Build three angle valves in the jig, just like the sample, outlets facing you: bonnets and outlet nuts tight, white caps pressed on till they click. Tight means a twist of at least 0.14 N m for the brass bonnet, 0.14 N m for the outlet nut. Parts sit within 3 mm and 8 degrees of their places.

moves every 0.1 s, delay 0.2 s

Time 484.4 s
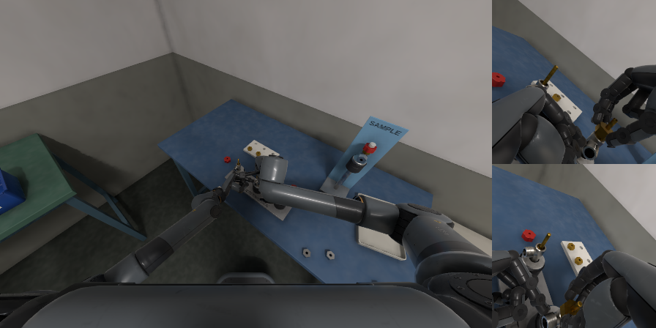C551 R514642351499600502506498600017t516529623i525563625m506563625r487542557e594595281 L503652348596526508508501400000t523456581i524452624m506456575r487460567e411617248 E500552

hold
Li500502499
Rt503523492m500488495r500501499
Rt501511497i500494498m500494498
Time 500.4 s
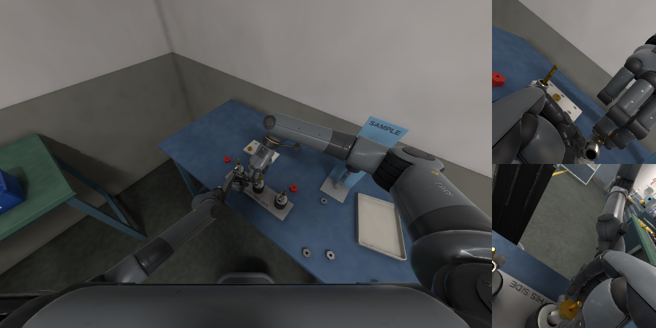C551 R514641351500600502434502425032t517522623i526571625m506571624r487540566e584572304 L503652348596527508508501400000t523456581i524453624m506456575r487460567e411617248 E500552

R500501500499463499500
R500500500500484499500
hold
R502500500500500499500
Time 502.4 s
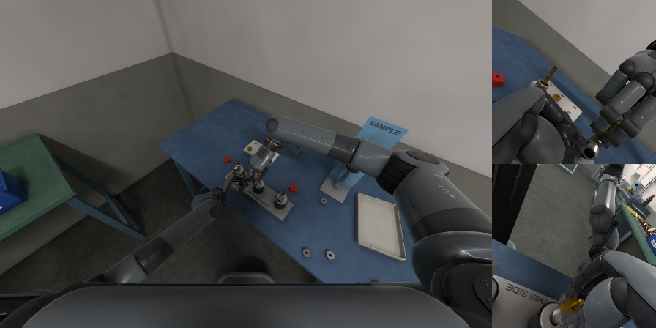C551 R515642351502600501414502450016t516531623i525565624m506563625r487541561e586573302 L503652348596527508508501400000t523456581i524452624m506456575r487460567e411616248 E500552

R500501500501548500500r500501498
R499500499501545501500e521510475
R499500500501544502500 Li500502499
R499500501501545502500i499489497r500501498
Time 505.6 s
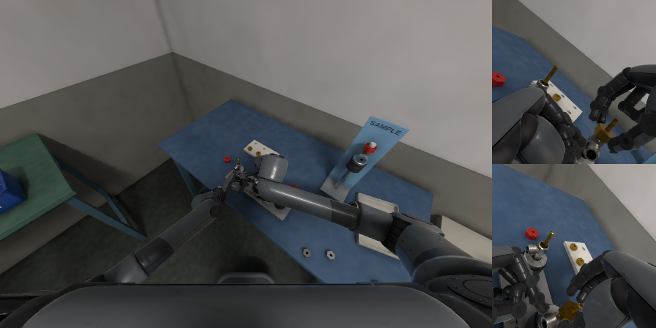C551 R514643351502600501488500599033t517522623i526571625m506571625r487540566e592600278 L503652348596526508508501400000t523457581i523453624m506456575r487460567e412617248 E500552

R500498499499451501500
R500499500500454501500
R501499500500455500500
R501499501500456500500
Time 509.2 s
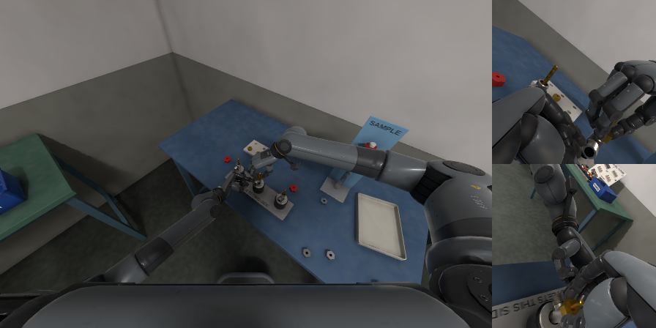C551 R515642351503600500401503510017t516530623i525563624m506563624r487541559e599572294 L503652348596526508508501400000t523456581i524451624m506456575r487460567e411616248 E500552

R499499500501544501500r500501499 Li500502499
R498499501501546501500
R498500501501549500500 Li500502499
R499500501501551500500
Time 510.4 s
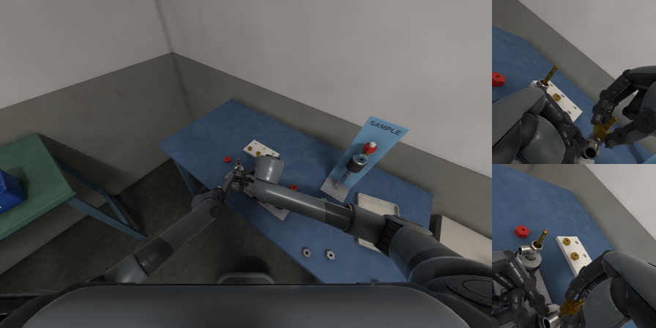C551 R514643351501600501509499600017t517530623i525564625m506563624r486543556e588602277 L503652348596527508508501400000t523456581i523454623m506456575r487460567e411617248 E500552

Rt502513496i499491497m500496498 Li500501500
Rt501505499i500496499m500498499
R500499500t500499500i500501500m500501500
Rt500499500m500501500 Li500501500
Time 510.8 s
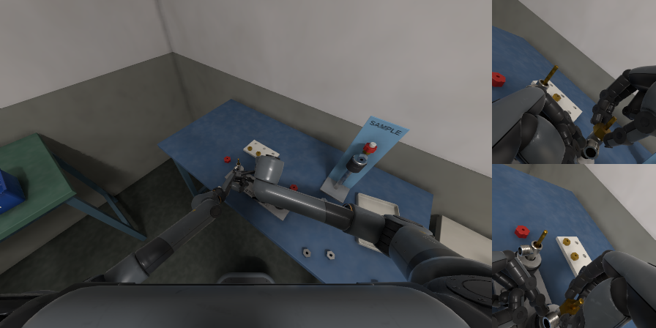C551 R514643351502600501509499600018t517530623i525564625m506563624r486543556e588602277 L503652348596526508508501400000t523456581i523454623m506456575r487460567e412617248 E500552

Rt500499500i500502500m500502500 Li500500499
Rt500498500i500502500m500502500
Rt500496500i500505500m500505500 Li500501500
Rt500495500m500505500r500498504 Li500499500
Rm500504500r500499505 Li500499500
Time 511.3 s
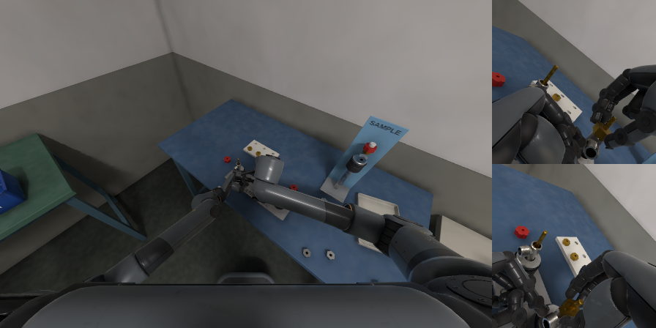C551 R514643351502600501509499600023t517527623i525566625m506565624r486543556e588602277 L503652348596527508508501400000t523456581i523453624m506456575r487460567e411617248 E500552

Rr500499505 Li500501500
Rm500501500r500499505
Rr500499505
R500500500500499500500r500499504 Li500499500
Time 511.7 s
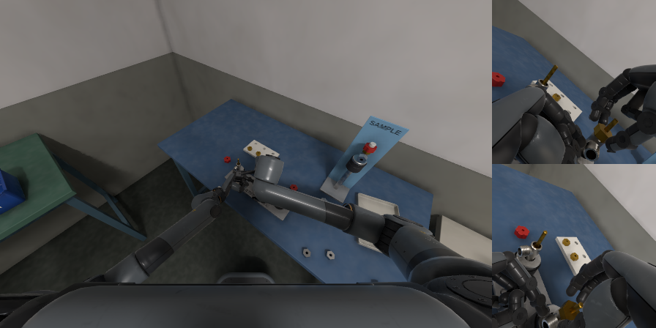C551 R514643351502600501509499600032t517522623i526571625m506570624r487542561e588602277 L503652348596527508508501400000t523456581i523453624m506456575r487460567e411617248 E500552

R500499500500483500500 Li500501500
R500498499500462500500t500501500e531474500 Li500499500
R501498498500451500500 Li500501500
R502498498500448500500 Li500499500
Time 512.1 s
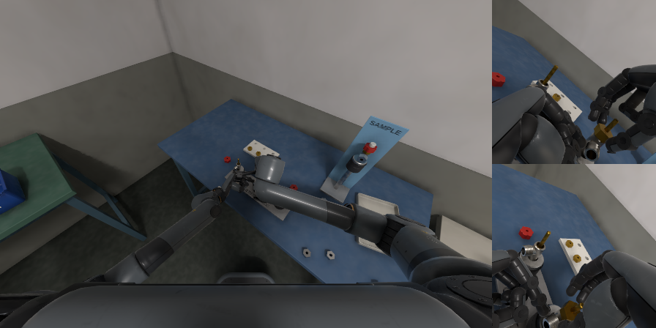C551 R514643351502600501498499600032t517522623i526571625m506571624r487541566e591601277 L503652348596526508508501400000t523456581i523453623m506456575r487460567e412617248 E500552

R501498499500449501500 Li500501500
R500498500499451501500 Li500501500
R500499501499454500500
R501499501500456500500e493474524
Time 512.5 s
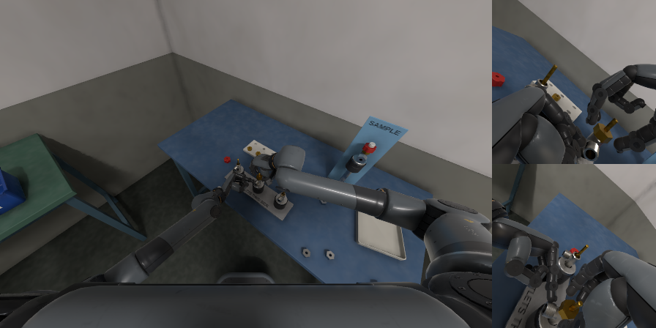C551 R514643351502600501430501572031t517523623i526571625m506571624r487540566e603585281 L503652348596527508508501400000t523456580i524452624m506456575r487460567e411617248 E500552

R501498501500456501500
R500498500499452501500
R499498500499449500500
R498498500499448500500
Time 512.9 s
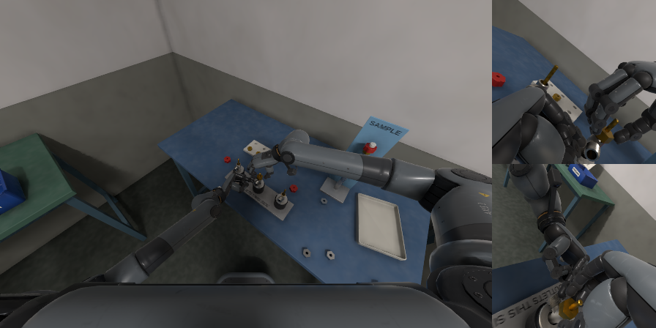C551 R515642351502600502401502512031t517523623i526571625m506571624r487540566e601573291 L503652348596527508508501400000t523456580i524453624m506456575r487460567e411617248 E500552

R499500500499448500500 L499500500
R499501500499448500500
R499501499500447499500
R499501499500447499500e454492519
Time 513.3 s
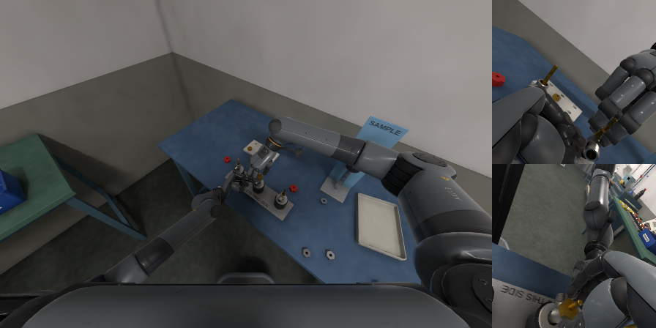C551 R515642351501600502421502439031t517523623i526571625m506571624r487540566e586574302 L503652348596527508508501400000t523456580i524453624m506456575r487460567e411617248 E500552

R500501500500454499500
R500500500500474499500
hold
hold
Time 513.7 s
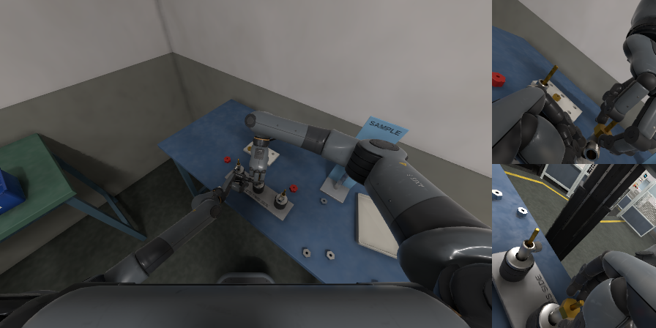C551 R515642351500600502484502401031t517523623i526571625m506571624r487540566e568572310 L503652348596526508508501400000t523456580i524453624m506456575r487460567e411617248 E500552

hold
hold
R499500500i500498499m500499500
R499501500t500506500i499494499m500494500
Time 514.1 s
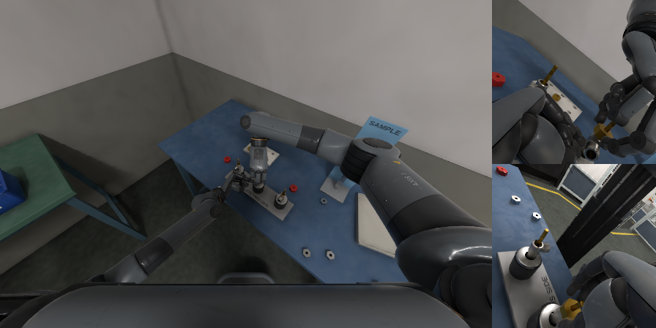C551 R514642351501600501491502400031t517523623i526571625m506571624r487540566e566571311 L503652348596527508508501400000t523456580i524453624m506456575r487460567e411616248 E500552

Rt500510500i500495500m500490500
Rm500495500
Rt500500501i500496500m500495500
R500500500499503500500t500499500i500499500m500499500
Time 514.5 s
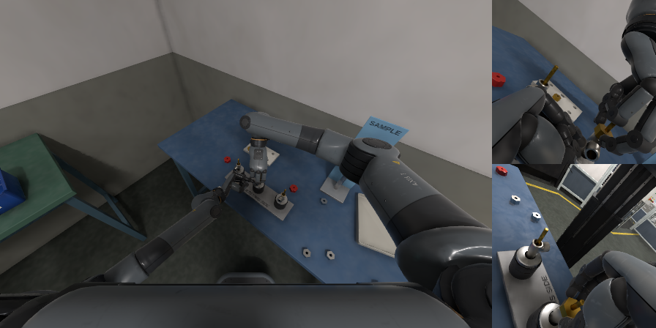C551 R514642351501600501491502400022t517527623i525566624m506566625r487540566e566572311 L503652348596526508508501400000t523456580i524453624m506456575r487460567e411616248 E500552

R500501500499522500500t501509497i500496499m500494498r500500499
R500501499500541500500t502521493i499493498m500491496r500500497
R502500499500550500500t503527490i499489496m500488494e543504485
R502500499500552501500t503524491i499488496m500489495r500500497
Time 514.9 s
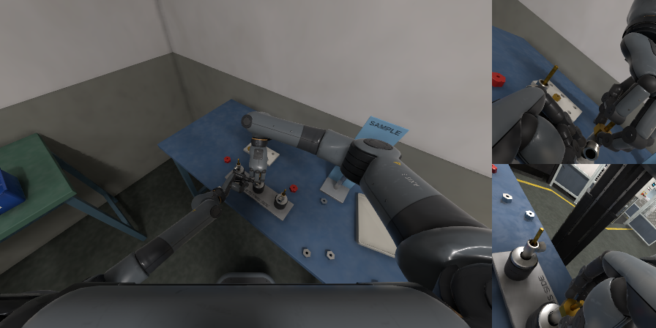C551 R514642351501600501477501403020t517528624i525565625m506563625r487540566e569572310 L503652348596526508508501400000t523456580i524453624m506456575r487460567e412616248 E500552

R500499500500552501500t503524492i499487496m500488495r500500497
R499499500500552501500e543499474
R499499500500551501500r500500497
R500500500501550500500t503523492 Li500501500
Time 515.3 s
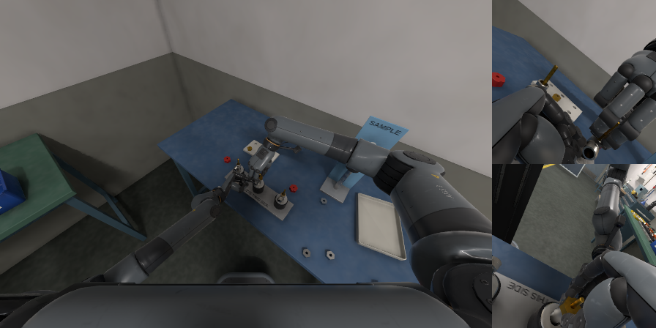C551 R514643351502600500416502446016t516531623i525565624m506562624r487541562e587574301 L503652348596527508508501400000t523456580i524452624m506456575r487460567e411616248 E500552

R500500500501548501500t503522492m500489495r500501497
R499499499501545502500e519514474 Li500502499
R498499500501543501500t503521493i499488497m500490496r500501498
R498499501501544501500r500501498 Li500503499
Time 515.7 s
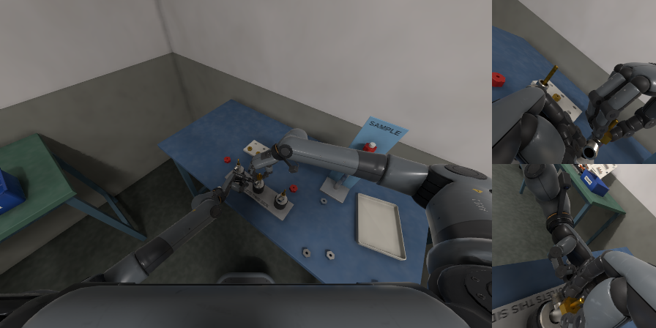C551 R515643352502600500402502518016t516531623i525565624m506562624r487541559e601573291 L503652348596526508508501400000t523456581i524452624m506456575r487460567e411616248 E500552

R498499501501546501500t503520493
R498499500501549500500i499489496m500491496r500501499 Li500503499
R499499501501551500500t503519494 Li500502499
R499499501501552500500t503518494i499490496
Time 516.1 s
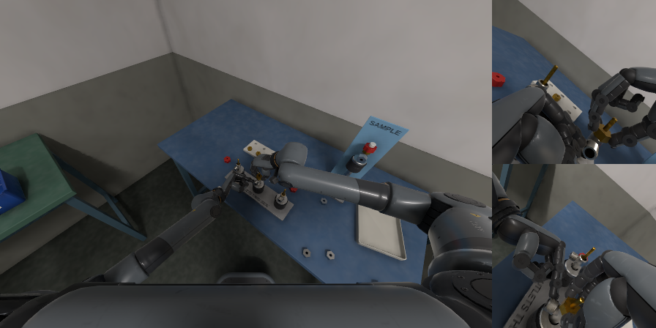C551 R514644351502600500434501575016t516531623i525565625m506562624r487542557e603585281 L503652348596527508508501400000t523456581i523453624m506456575r487460567e411617248 E500552

R499499501501546500500i499490497
R499499501501526499500t503520493i499489497
R499499501501509499500t503521493m500490496 Li500500501
Rt503517495i499490497m500492497
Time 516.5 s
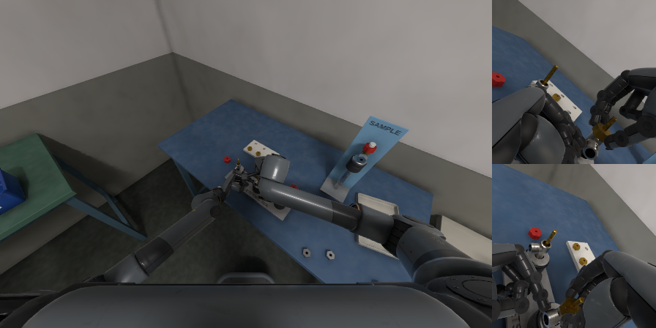C551 R514644351501600500502500600016t516531623i525565624m506562624r486543556e590602276 L503652348596527508508501400000t523456581i523454623m506456575r487460567e411617248 E500552

Rt503515495i499491497m500493497 Li500501500
Rt503514496
Ri499492498
Rt501509498i500495499m500496499
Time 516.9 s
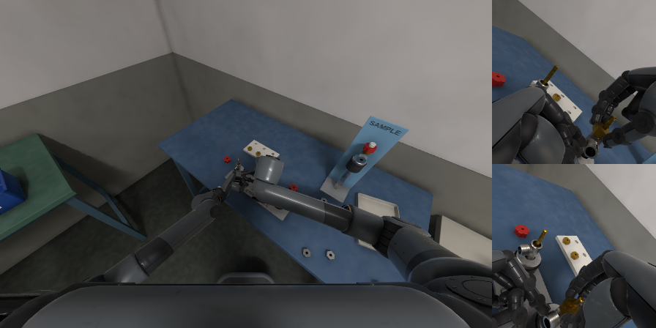C551 R514644351501600500510499600017t517531623i525565625m506562624r486543556e587603277 L503652348596527508508501400000t523456581i524453624m506456575r487460567e411617248 E500552

R500498500t500502500i500499500m500499500
Rt500499500i500501500m500501500
Ri500501500m500502500
Rt500499500i500502500m500502500
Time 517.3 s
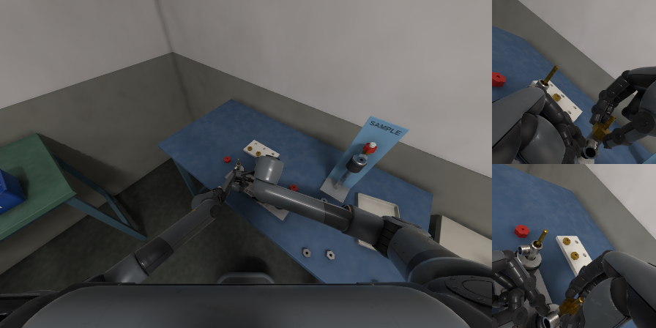C551 R514644351502600500509499600018t517529624i525565625m506562625r486543556e588603277 L503652348596526508508501400000t523456581i523453624m506456575r487460567e411617248 E500552

Rt500498500i500503500m500503500
Rt500495500i501505500m500507500r500499503
Rt500494500i500504500r500498506 Li500501500
Rt500496500r500497507 Li500501500
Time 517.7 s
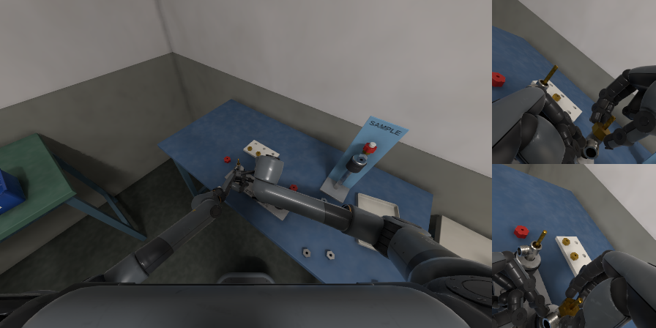C551 R514643351501600501509499600023t516527624i525567625m506565625r486543556e588603277 L503652348596527508508501400000t523456581i523453624m506456575r487460567e411617248 E500552

Rt500499500r500499506 Li500501500
Rr500500505
hold
R500500500500493500500r500500502
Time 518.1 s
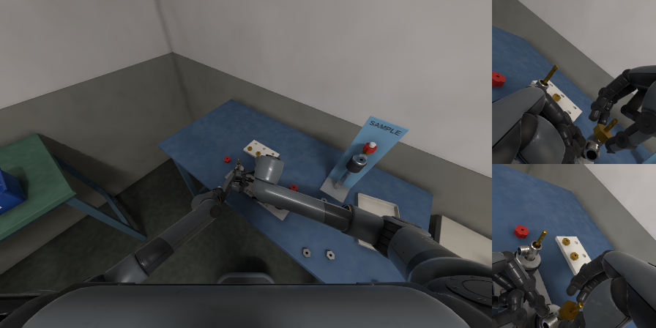C551 R514643351501600501509499600033t516522624i526571625m506571625r487540563e588603277 L503652348596527508508501400000t523456581i523453624m506456575r487460567e411617248 E500552

R500499499500473500500
R501498499500456500500e535470502
R501497499500450500500
R501497499500449500500
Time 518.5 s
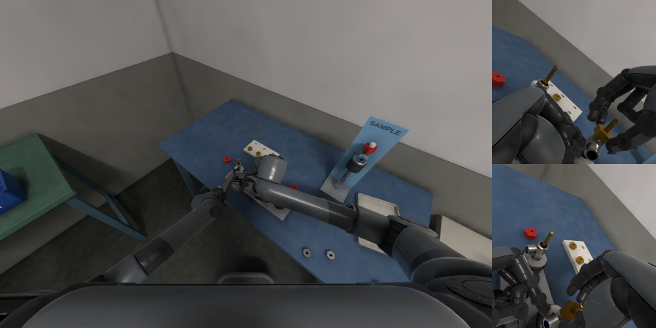C551 R514643351502600500491500600032t516523624i526571625m506571625r487540566e592601276 L503652348596526508508501400000t523456581i523453624m506456575r487460567e412617248 E500552

R501498499500450501500
R501499500500452501500
R501499501500455501500
R501498502499457500500
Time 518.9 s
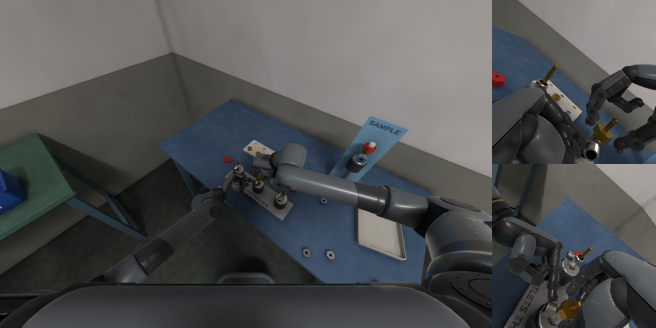C551 R514643351502600501425501566032t516523624i526571625m506571625r487540567e603583282 L503652348596527508508501400000t523456581i523453624m506456575r487460567e411617248 E500552

R501498502499455500500e481491524
R500498501499450500500
R499498500499448501500
R498499500499448500500
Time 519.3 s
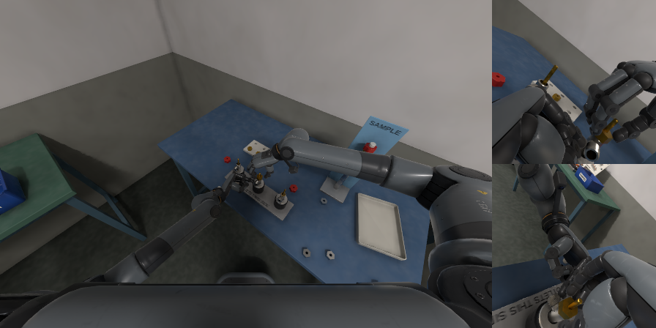C551 R515642352502600501400502505032t516523624i526571625m506571625r487540567e600573292 L503652348596527508508501400000t523456581i523453624m506456575r487460567e411617248 E500552

R498500499500448500500
R499501499500447500500
R500501500500447499500e453493522
R500501500500448498500
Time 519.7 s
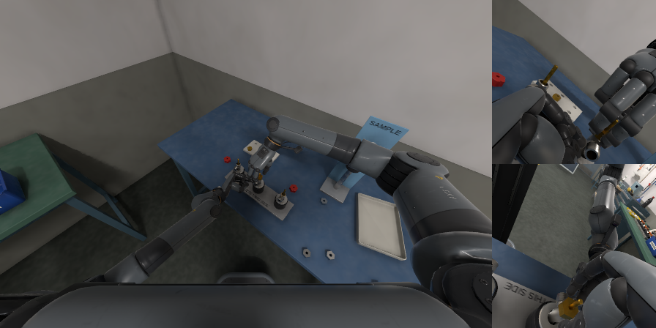C551 R514642351500600502426501433032t516523624i526571625m506571625r487540567e584574303 L503652348596527508508501400000t523456581i523453624m506456575r487460567e411617248 E500552

R500500500500462498500
R499500500499483499500
hold
R501500499500499500500
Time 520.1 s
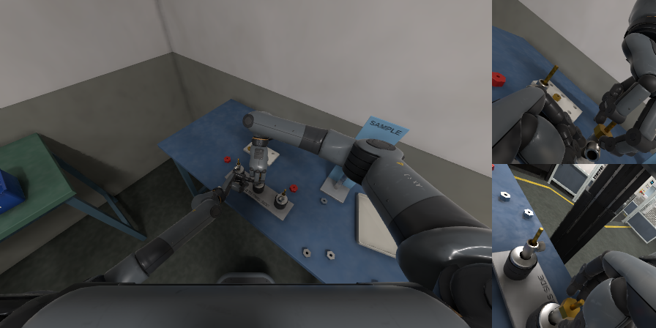C551 R515642351500600501487501401032t516523624i526571625m506571625r487540567e567572310 L503652348596526508508501400000t523456581i523453624m506456575r487460567e412617247 E500552

hold
Rt500501500i500498500m500499500
Rt500506500i499494500m500494500
R499501500
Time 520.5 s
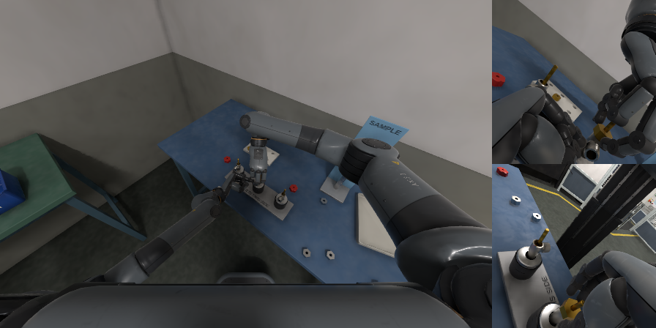C551 R514642351500600501491501400032t516523624i526571625m506571625r487540567e565572311 L503652348596527508508501400000t523456581i523453624m506456575r487460567e411617248 E500552

Rt500505500i499493500m500494500
Rt500504500i499494500m500494500
Rt500501499i500498499m500499499
Rt501511497i500494498m500496498r500500498
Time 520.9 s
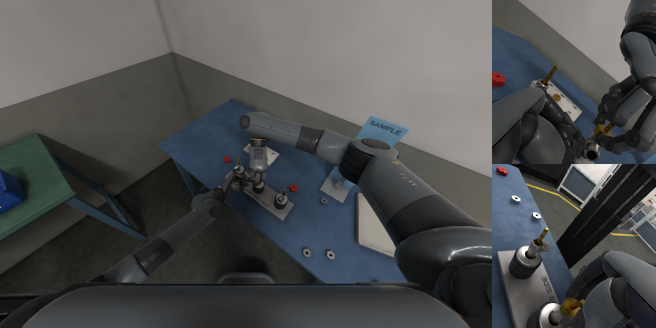C551 R514642351501600501491501400022t516528624i525566625m506565625r487540567e565572311 L503652348596527508508501400000t523456581i523453624m506456575r487460567e411617248 E500552

R500500500500514500500t503521493i499491496m500492496r500500497
R500500499500537500500t503525492i499488496m500490496e529503491
R502500499500551500500t503524492i499487496m500490496r500500497
R502500499500555501500i499485496m500489496r500500497
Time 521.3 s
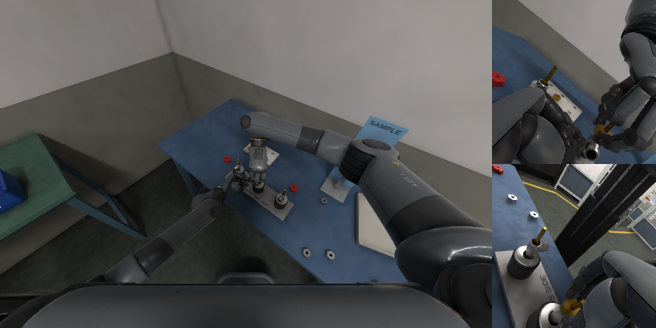C551 R514642351501600501483501402018t516529623i525564625m506563624r487540565e567572310 L503652348596526508508501400000t523456581i523453624m506456575r487460567e412617248 E500552

R501500499500555501500i499485495e549503475
R500500499500555501500r500500497
R499500500500553501500
R500500500500550501500t504522492i499488496m500491496r500501497
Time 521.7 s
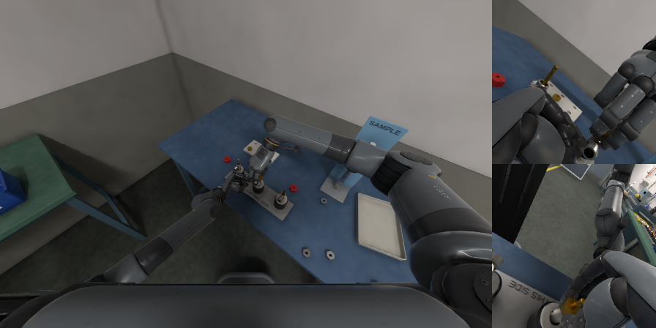C551 R514643351502600501418502443016t516530623i525564625m506562624r487540561e586575302 L502652348596527508508501400000t523456581i523453624m506456575r487460567e411616248 E500552

R500500499500547501500t504520493m500492496
R499500499500546501500m500493497r500501498e518519471
R498499500501546501500t503519494r500501498e509537466
R499499500501547501500t503520493
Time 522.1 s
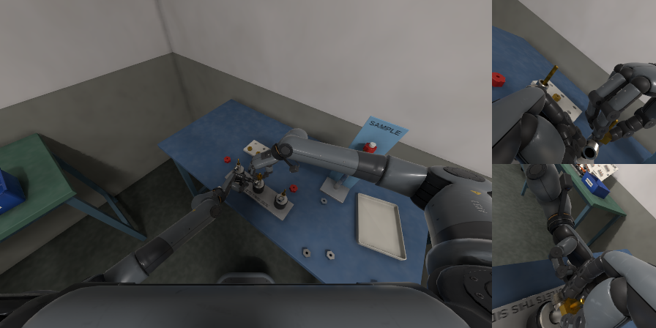C551 R515643351502600500401502516016t516530623i525564625m506562624r487541558e601574291 L503652348596526508508501400000t523456581i524453624m506456575r487460567e411616248 E500552

R499499501501549501500r500501499
R498499501501552500500
R499499501501554500500 Li500502499
R499498501502541500500t506522493i499489497m500492497
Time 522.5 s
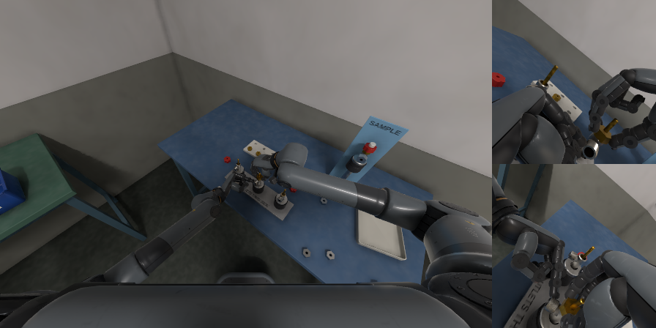C551 R514644351501600500436501577017t516530623i525563625m506562624r486542556e601590278 L503652348596527508508501400000t523456581i524452624m506456575r487460567e411616248 E500552

R499498501502519500500
R500498501501505499500 Li500503499
R500498501
Rt508521494i499490497m500493497 Li500502499
